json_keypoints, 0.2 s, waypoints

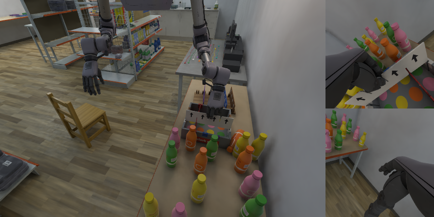R 266 -275 1066, 4 11 -99, 100 4 5, 96, tips 15 -12 123, 26 105 124, 5 106 125, -16 106 122, -40 102 103. L 376 318 936, 5 1 -100, -92 38 -5, 0, tips 15 -39 124, 21 -51 125, 5 -51 125, -12 -42 56, -28 -39 51. Base. Camera 1009 70 1496, -78 -1 -62, 1 100 -2
{"right": {"points": [260.9, -287.9, 1185.2, 208.4, -277.2, 1063.2, 324.1, -272.7, 1068.9], "thumb": [15.0, -12.0, 123.1], "index": [25.9, 105.4, 124.4], "middle": [5.0, 106.3, 125.3], "ring": [-16.1, 106.2, 121.7], "little": [-39.7, 102.0, 103.2]}, "left": {"points": [369.9, 316.9, 1055.8, 367.1, 321.8, 935.5, 385.5, 314.1, 936.4], "thumb": [15.0, -39.2, 123.7], "index": [20.8, -51.3, 124.8], "middle": [5.0, -50.7, 125.0], "ring": [-11.7, -42.3, 56.3], "little": [-27.6, -39.3, 51.0]}, "base": [0.0, 0.0, 0.000]}

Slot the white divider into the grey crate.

{"right": {"points": [260.9, -288.3, 1186.0, 208.3, -277.6, 1064.0, 324.1, -273.1, 1069.6]}, "left": {"points": [369.5, 317.6, 1048.7, 366.9, 321.8, 928.4, 385.7, 314.1, 929.5], "thumb": [19.0, -68.0, 109.9], "index": [19.8, -36.5, 117.8], "middle": [5.0, -35.4, 116.1], "ring": [-11.5, -41.5, 56.8], "little": [-27.3, -39.4, 51.0]}, "base": [-0.2, 0.1, 0.000]}
